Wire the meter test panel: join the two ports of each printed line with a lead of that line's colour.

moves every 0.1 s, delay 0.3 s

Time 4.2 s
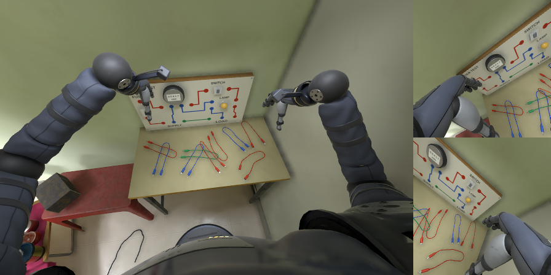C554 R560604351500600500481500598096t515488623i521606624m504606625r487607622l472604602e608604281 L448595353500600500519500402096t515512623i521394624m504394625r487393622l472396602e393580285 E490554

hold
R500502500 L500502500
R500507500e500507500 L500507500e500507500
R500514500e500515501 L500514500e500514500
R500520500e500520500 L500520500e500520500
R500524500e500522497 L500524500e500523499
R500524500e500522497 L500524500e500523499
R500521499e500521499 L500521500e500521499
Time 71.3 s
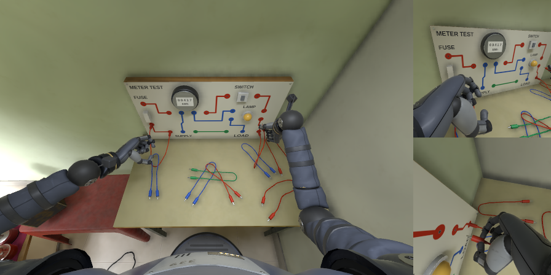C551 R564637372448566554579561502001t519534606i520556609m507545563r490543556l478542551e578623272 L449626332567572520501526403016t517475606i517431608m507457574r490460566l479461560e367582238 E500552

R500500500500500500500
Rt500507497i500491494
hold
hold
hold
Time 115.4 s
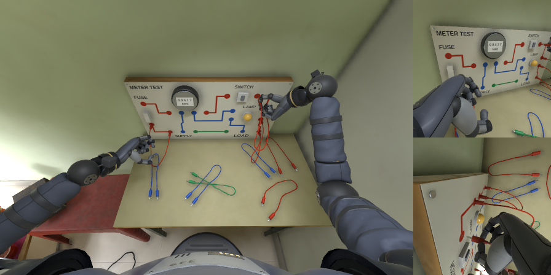C551 R551601376420525554526596495001t518534606i519556608m506545563r490542556l478541551e590610285 L448626332567572520501525403016t517475606i517431608m506457574r490460566l478461560e372593232 E500552

R499500506
R500499505
R501499504
hold
R500500503
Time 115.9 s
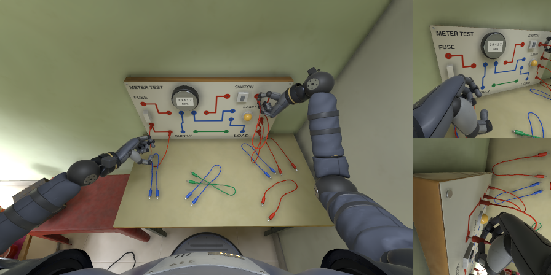C551 R550602379418525551526596496001t517534606i519556608m506545563r490542556l478541551e589608288 L448626331567572520501525403016t517475606i517431608m506457574r490460566l478461560e372593232 E500552

hold
hold
hold
hold
R500500504t502512494i502488493r500501500
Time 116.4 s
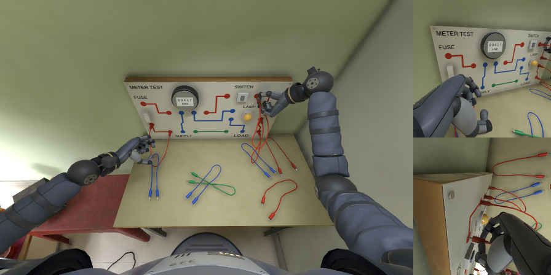C551 R550602380418525551526596496001t517534606i519556608m506545563r490542556l478541551e589608289 L448626332567572520501525403016t517475606i517431608m506457574r490460566l478461560e372593232 E500552

R500500505t502514493i502486492
R500499507
R500499507
R500499507
R500499509
R500499510
R500499509
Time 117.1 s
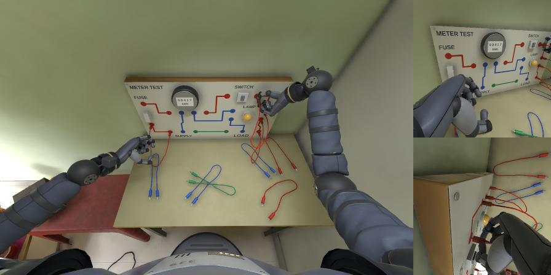C551 R550602381418525551526596495001t516535606i519556608m506545563r490543556l478541551e589607290 L448626332567572520501525403016t517475606i517431608m506457574r490460566l478461560e372593232 E500552

R500499507
hold
hold
hold
hold
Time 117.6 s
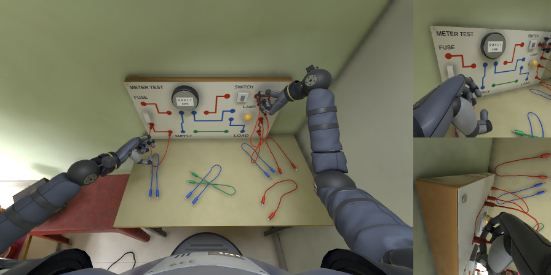C551 R550602383418525551526596495000t515535605i519556608m506545563r490543556l478541551e588606291 L448626332567572520501526403016t517475606i517431608m506457574r490460566l478461560e372593232 E500552

R500500502
R500500499
R500500499
hold
hold
Rt503510495i502489494
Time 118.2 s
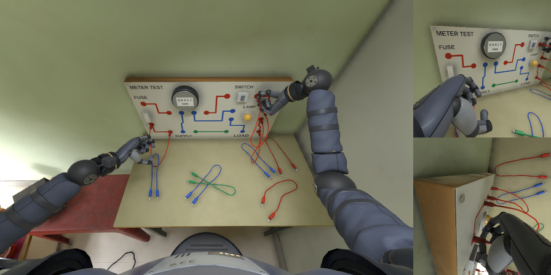C551 R550602382418525551526596496000t515535606i519556608m506545563r490543556l478541551e588607290 L448626332567572520501525403016t517475606i517431608m506457574r490460566l478461560e372593232 E500552

Rt501504498i501496498
Rt500499500i499500500
Rt499498500i495501499
Rt499496501i498503499
Rt500495501i500504499
Rt500490501i498512499m500499505r500499502l500500503
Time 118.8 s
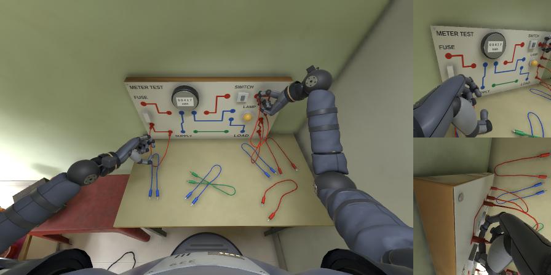C551 R550601382418525551526596496001t516535606i522557609m506545563r490543556l478541551e589607290 L449626332567572520501525403016t517475606i517431608m506457574r490460566l478461560e372593232 E500552

Rt501493500i497510499m500498507r500498507l500499503
Rt501496499i497506499m500498508r500498506l501498506
Rm500500506r500499503l500499503
Rt501501500m500501504r500500502l500500503
R502500498r500500502l500500502
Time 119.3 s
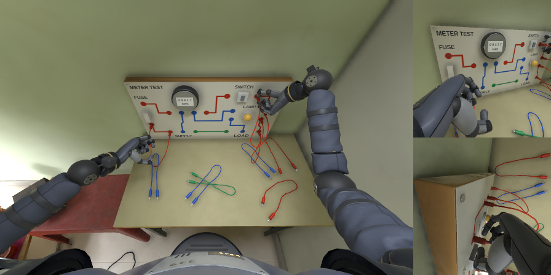C551 R550601382418525551526596496016t515525607i518568608m506543567r490542559l478541553e589607290 L449626332567572520501525403016t517475606i517431608m506457574r490460566l478461560e372593232 E500552

R504499497
R508497494r500500502
R511496491r500500502l501500501
R515495485
R517495479
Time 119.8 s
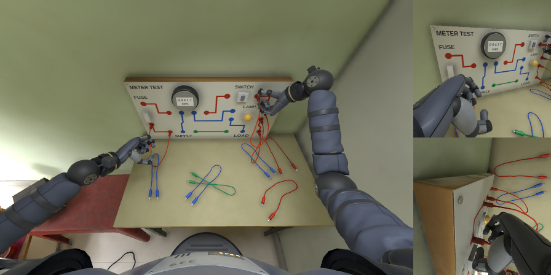C551 R551601382418525551526596496016t517525606i517569607m506544574r490541564l478540558e589607290 L449626331567572520501525403016t517475606i517431608m506457574r490460566l478461560e372593232 E500552

R517499471501499498500l500499501
R514503464503498495500
R509510459506497492500
R505516456508495489500
R503519454509495487500
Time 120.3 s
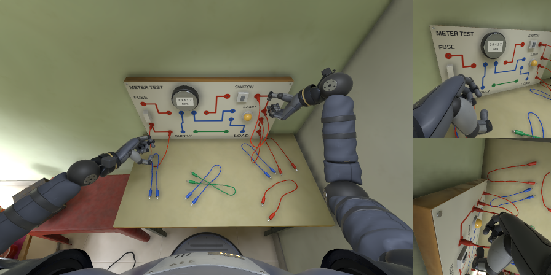C551 R559600372418525551527596496016t517525606i517569607m506544574r490541566l479539559e595609282 L448626331567572519501525403016t517475606i517431608m506457574r490460566l478461560e372593232 E500552

R502520453510495486500
R501521452510494486500
R501522452509494486500
R502522453509495486500
R503523455510495486500
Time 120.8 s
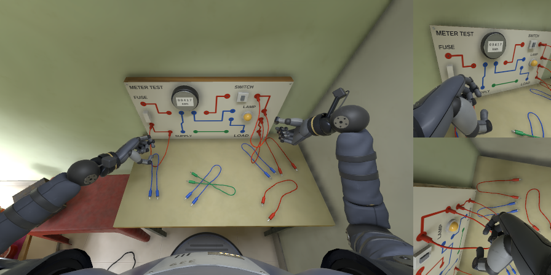C551 R563608348421535550547587513016t517525606i517569607m506544574r490540566l478539560e604617257 L448626331567572519501525403016t517475606i517431608m506457574r490460566l478461560e372593232 E500552

R505527459509495486500
R508531466508495486500
R509532480506495485500
R509531493503495484500
R509529506500494484500
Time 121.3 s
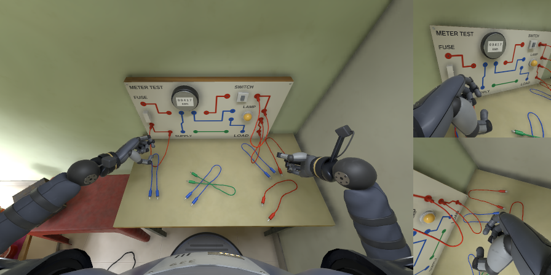C551 R564620325426545550564570532016t517525606i517569607m506544574r490540566l478539560e604617221 L448626332567572519501525403016t517475606i517431608m506457574r490460566l478461560e372593232 E500552

R508528514498494483500
R506526515497495482500
R504525513497495482500
R503525511498495483500
R502525510498495483500
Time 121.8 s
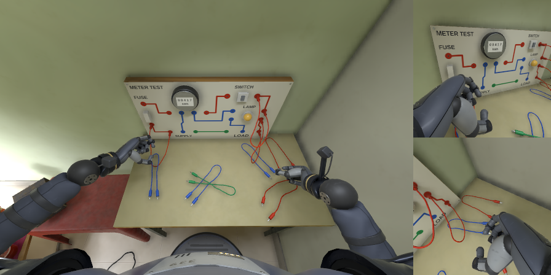C551 R570638321438564545578544545016t517525606i517569607m506544574r490540566l478539560e603615212 L448626332567572520501525403016t517475606i517431608m506457574r490460566l478461560e372593232 E500552

R501527508497495482500e497506515
R501529508497495482500e496506514
R501531507498495483500e493507511
R500531505498495485500
R500524503498496489500
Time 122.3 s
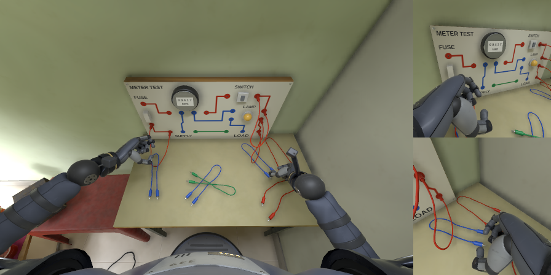C551 R572653326459584536584519551016t517525606i517569607m506544574r490540566l478539560e602619222 L448626332567572520501525403016t517475606i517431608m506457574r490460566l478461560e372593232 E500552

R500515502499498493500
R500507501
R500502500
hold
hold
